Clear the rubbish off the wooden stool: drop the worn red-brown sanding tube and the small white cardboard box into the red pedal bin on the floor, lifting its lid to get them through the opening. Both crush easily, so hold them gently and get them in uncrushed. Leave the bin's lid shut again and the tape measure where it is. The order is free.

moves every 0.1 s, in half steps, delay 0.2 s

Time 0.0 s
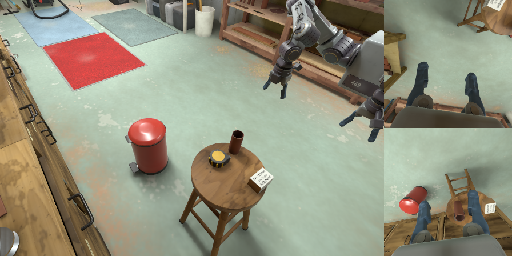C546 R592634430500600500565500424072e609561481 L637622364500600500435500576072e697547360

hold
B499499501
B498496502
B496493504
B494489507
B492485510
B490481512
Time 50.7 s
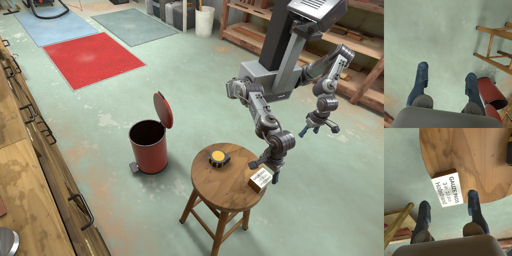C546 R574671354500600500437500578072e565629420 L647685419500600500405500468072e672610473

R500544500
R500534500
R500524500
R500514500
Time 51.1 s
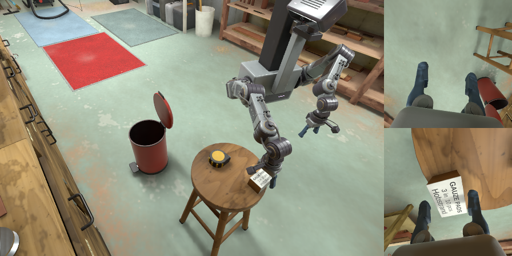C546 R575680353500600500438500578072e566629420 L647685419500600500405500468072e672610473

hold
hold
hold
R500500500500500500484
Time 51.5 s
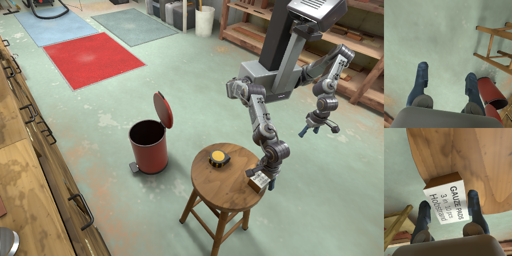C546 R575683353500600500437500578072e566629420 L647685419500600500405500468072e672610473

hold
hold
hold
hold
hold
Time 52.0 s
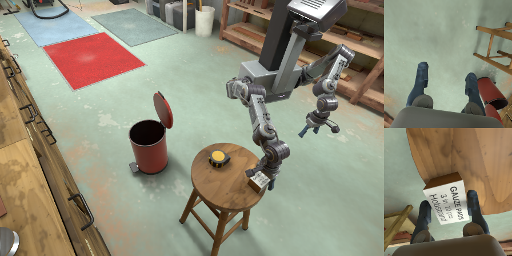C546 R575683354500600500437500578066e566629420 L647685419500600500405500468072e672610473

R500500500500500500495
hold
hold
R500500500500500500508
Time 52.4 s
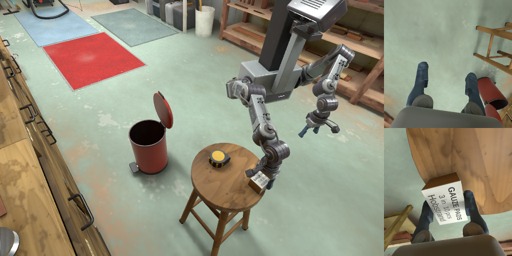C546 R575683353500600500437500578057e566629420 L647685419500600500405500468072e672610473

R500498500
R500488500
R500474500
R500456500
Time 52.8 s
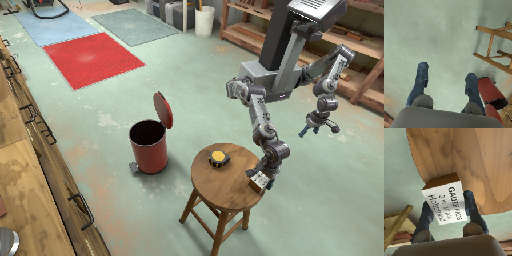C546 R575683354500600500437500578057e566629420 L647685419500600500405500468072e672610473

R500444500
R500442500
R500450500
R500464500
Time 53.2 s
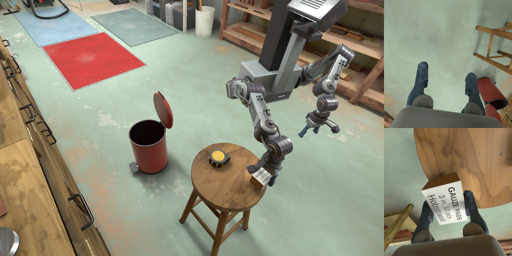C546 R575676354500600500438500578057e565629420 L647685419500600500405500468072e672610473

R500478500
R500488500
hold
hold
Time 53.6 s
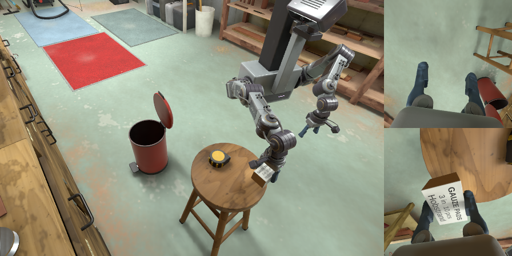C546 R575670353500600500437500578057e565629420 L647685419500600500405500468072e672610473

hold
R488492503
R475484509
R452468516
R433456524
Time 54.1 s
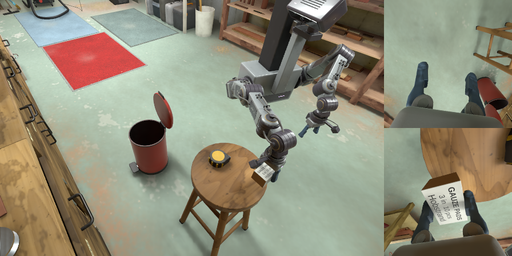C546 R575669354500600500437500578057e564629420 L647685419500600500405500468072e672610473

R418446530
R410440533
R407440535
R412442532
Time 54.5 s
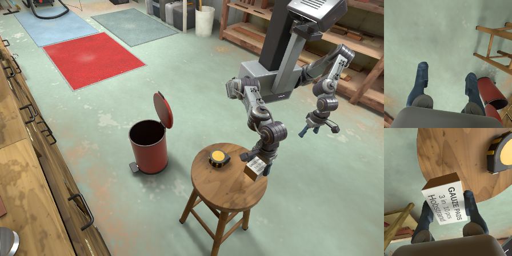C546 R566664356500600500437500578057e559624424 L647685419500600500405500468072e672610473

R426452527
R443462522
R461476514
R477484508
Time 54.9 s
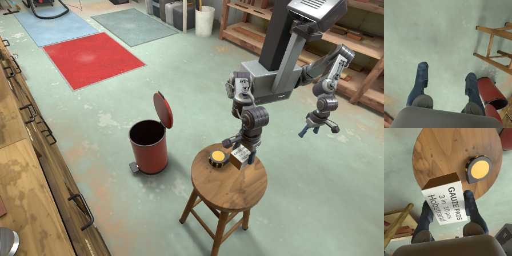C546 R550653362501600500437501578057e552620428 L647685419500600500405500468072e672610473

R488492503
R495496502
hold
hold
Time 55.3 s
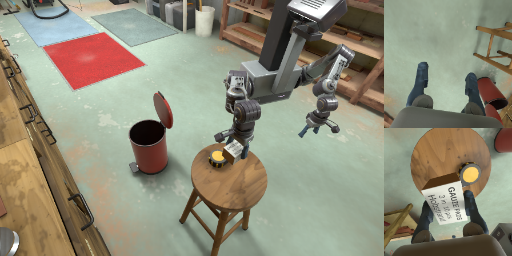C546 R545650364500600500437500578057e549619429 L647685419500600500405500468072e672610473

hold
B498499500
B494498500
B488495500
B481493500
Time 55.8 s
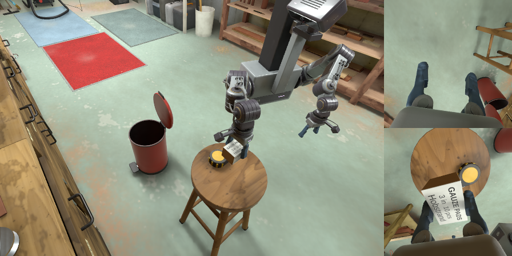C546 R544649364500600500438500578057e549619429 L647685419500600500405500468072e672610473

B475490500
B469488500
B463485500
B458483500
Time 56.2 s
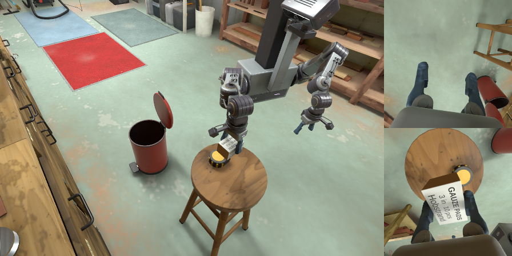C546 R539649371500600500437500578057e544619435 L642685425500600500405500468072e667610479

B453481500
B449480500
B445478500
B442477500
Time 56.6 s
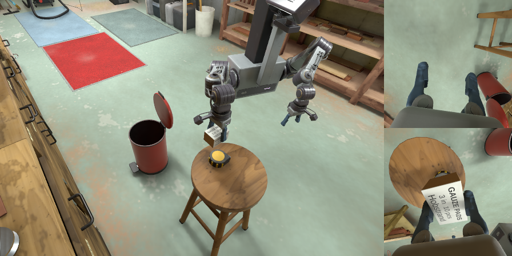C546 R527649385500600500438500578057e531619450 L629685440500600500405500468072e654610494

B439476500
B436475500
B434474500
B433473500
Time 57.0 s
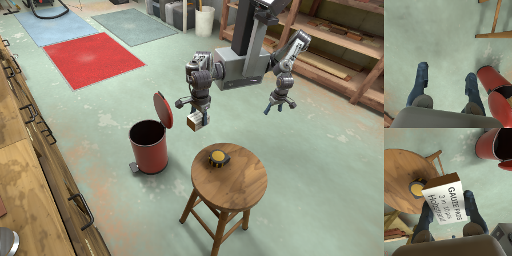C546 R509649406500600500438500578057e514619470 L611685460500600500405500468072e637610514

B433473500
B433474500
B434474500
B435474500
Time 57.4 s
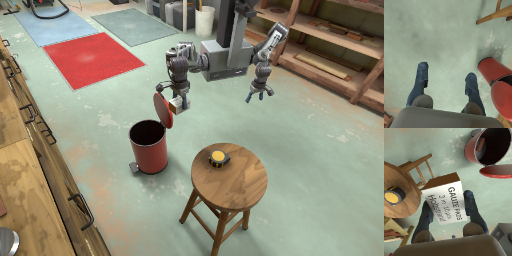C546 R488649430500600500438500578057e493619494 L591685484500600500405500468072e616610538

B437475500
B439476500
B442477500
B446479500
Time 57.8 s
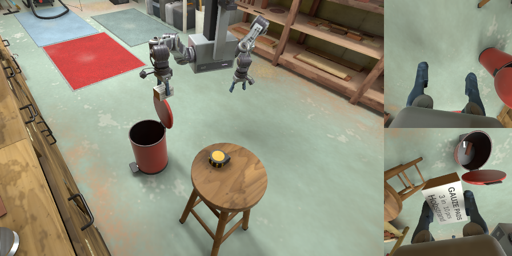C546 R468649453500600500438500578057e473619517 L571685508500600500405500468072e596610561

B451480500
B455482500
B460484500
B465487500
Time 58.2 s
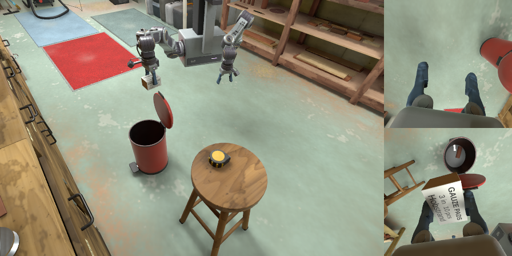C546 R452650473500600500438500578057e457619537 L554685527500600500405500468072e580610581

B471489500
B477491500
B484493500
B490496500
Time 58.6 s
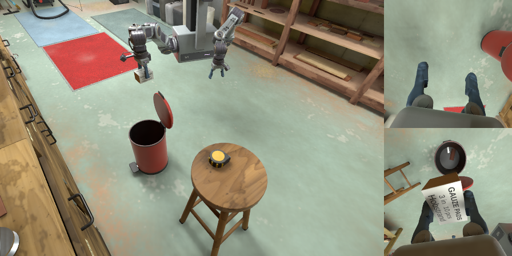C546 R441650486500600500438500578057e446619550 L543685540500600500405500468072e569610594

hold
hold
hold
hold
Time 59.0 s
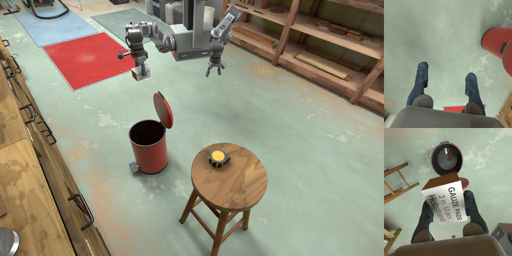C546 R437650490500600500437500578057e442619554 L540685544500600500405500468072e565610598

hold
hold
hold
hold
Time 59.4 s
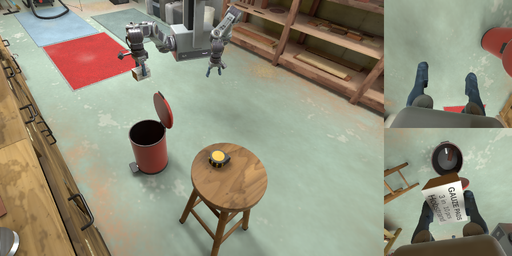C546 R438649489500600500437500578057e443619554 L540685544500600500405500468072e566610598

R500506500 L500506500
R500516500e500516500 L500516500e500516500
R500530500e500532500 L500530500e500532500
R500544500e500548500 L500544500e499546502
R500556500e500552500 L500556500e500554500
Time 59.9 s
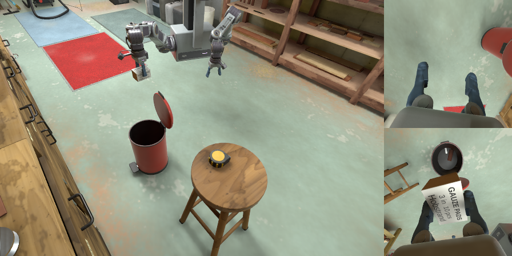C546 R438650489500600500438500578057e443619554 L540685544500600500405500468072e566611597

R500566500e501552503 L500566500e502558496
R500564500e501552503 L500564500e502558496
R499558502e499552502 L499560502e501556498
R500554500e500554500 L500554500e500554500
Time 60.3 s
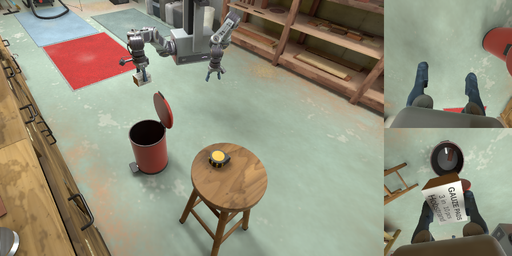C546 R438658489500600500438500578057e443628554 L540693544500600500405500468072e566619597

R500554500e500554500 L500554500e500554500
R500554500e500554500 L500554500e500554500
R500552500e500554500 L500552500e500554500
R500552500e500554500 L500552500e500554500
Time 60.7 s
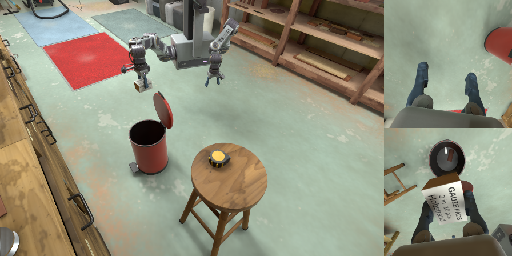C546 R438669489500600500437500578057e443637554 L540704544500600500405500468072e566629597

R500552500e500554500 L500552500e500554500
R500554500e500554500 L500554500e500554500
R500552500e500554500 L500552500e500554500
R500552500e500554500 L500554500e500554500
